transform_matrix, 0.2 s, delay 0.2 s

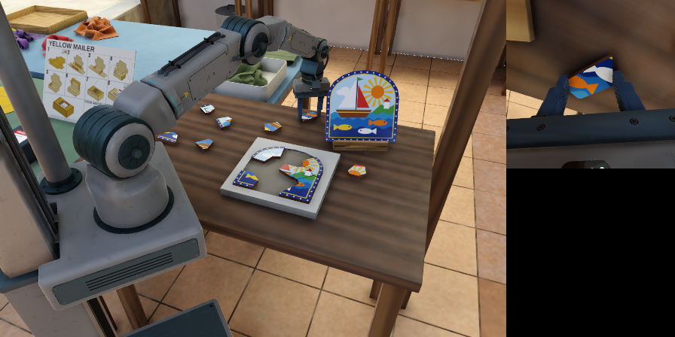R 682 325 22, -1 0 -100, -95 32 1, 53. Base. Camera 65 -648 690, 30 73 -62, 91 -41 -3
matrix: -0.317 -0.948 -0.007 0.682 -0.948 0.317 0.001 0.325 0.002 0.007 -1.000 0.022; gripper: 0.053
base: 0.000 0.000 0.000

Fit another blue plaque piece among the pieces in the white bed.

matrix: -0.316 -0.949 -0.006 0.614 -0.949 0.316 0.001 0.309 0.001 0.006 -1.000 0.059; gripper: 0.043
